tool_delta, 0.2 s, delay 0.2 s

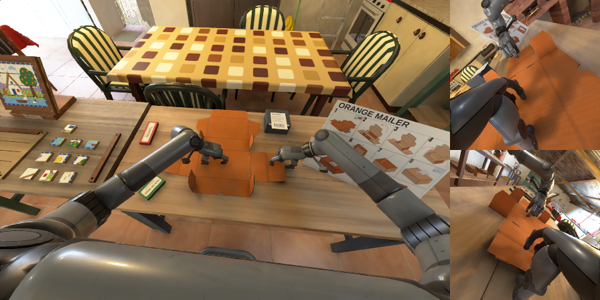R 249 655 387, -18 98 4, -96 -18 22, 34, tips 17 12 112, 27 81 113, 6 44 75, -13 40 66. L -47 660 404, 3 100 1, -99 3 -14, 35, tips 17 -11 112, 27 -81 113, 6 -44 75, -13 -40 67. Base. Head 6 54. Camera 669, 0 81 58, 100 0 0

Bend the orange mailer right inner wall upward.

R502516500501501500501t500500500i500500500m500501500r500500500 L501502508501501500501t499500502i500500500m500499500r500500500 B500500500
